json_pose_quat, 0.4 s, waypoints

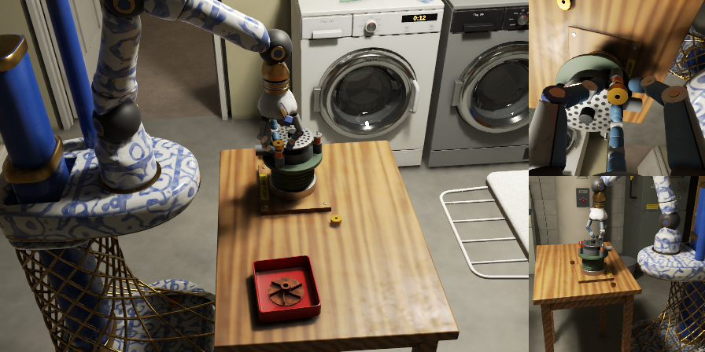R 442 -26 989, 0 0 -100, -95 30 0, 34, tips 0 -25 147, 22 13 147, -22 12 146. Base. Camera 410 -1197 1784, -1 80 -61, 100 -3 -4
{"arm": {"position": [0.442, -0.026, 0.989], "rotation": [0.000, -0.591, 0.807, -0.002], "gripper": 0.034, "thumb": [0.000, -0.025, 0.147], "index": [0.022, 0.013, 0.147], "middle": [-0.022, 0.012, 0.146]}, "base": [0.000, 0.000, 0.000]}

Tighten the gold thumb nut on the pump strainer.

{"arm": {"position": [0.441, -0.026, 0.989], "rotation": [-0.003, -0.797, 0.603, -0.003], "thumb": [0.000, -0.026, 0.147], "index": [0.022, 0.012, 0.147]}}
